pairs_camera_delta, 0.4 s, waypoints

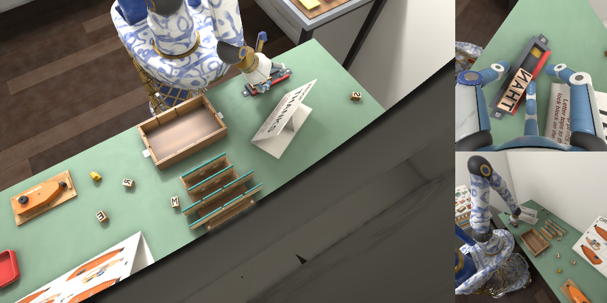R 137 -236 867, 51 6 86, 60 70 -40, 47, tips 0 -48 147, 30 17 147, -10 5 144. Camera 736, -3 -40 -91

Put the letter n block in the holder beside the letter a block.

position x=+0 y=+0 z=+1 grip=+12 thumb thumb_x=+0 thumb_y=-1 thumb_z=+0 index index_x=+0 index_y=+0 index_z=+0 middle middle_x=-13 middle_y=+13 middle_z=+4
